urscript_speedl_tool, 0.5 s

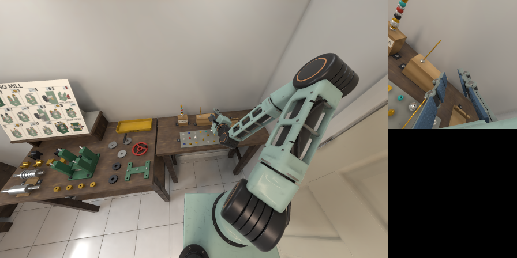R 130 584 584, -10 34 93, 44 -83 35, 30. Base. Camera 734, 0 79 62, 100 0 0

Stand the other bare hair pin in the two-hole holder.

speedl(in_tool([-0.021, -0.042, -0.036, 0.41, -0.06, -1.19]), a=5)
rq_move(200)
set_base([0.000, 0.000, 0.000])
